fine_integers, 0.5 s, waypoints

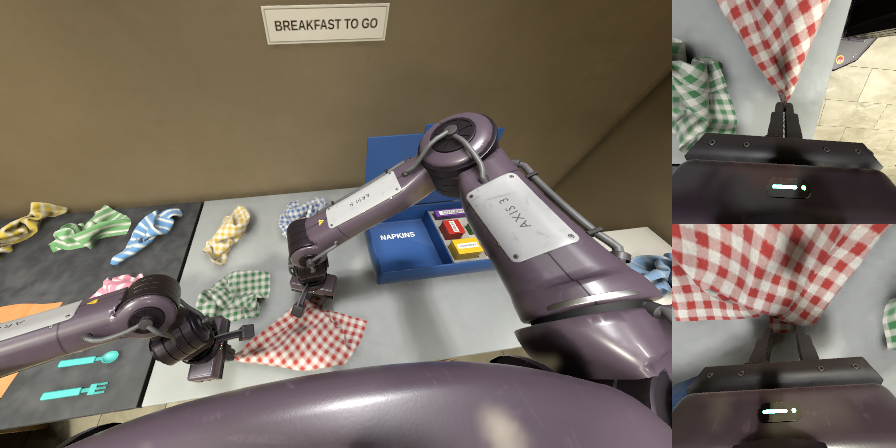R 369 14 26, -1 0 -100, 34 94 0, 33. L 248 233 51, 0 -1 -100, -100 1 0, 2. Base. Head -8 52. Camera 129 -8 670, 61 -9 -79, -14 -99 0
36875,1388,2593,-5479,-30863,7,3309,24848,23263,5115,22072,-22290,65,184,0,0,0,-1393,9056

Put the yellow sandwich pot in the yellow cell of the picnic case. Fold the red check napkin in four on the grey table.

36862,1397,1643,-5484,-30865,-18,3309,24859,23260,5120,22077,-22281,67,0,-5,11,1,-1393,9050
